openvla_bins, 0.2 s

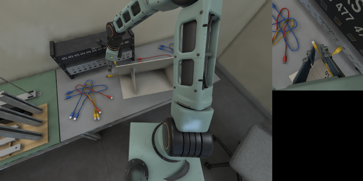R -171 -150 730, -29 44 85, 6 -88 48, 22. Base. Camera 1405, 0 -49 -87

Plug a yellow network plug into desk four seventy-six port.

124 135 130 127 108 100 40 128 128 128
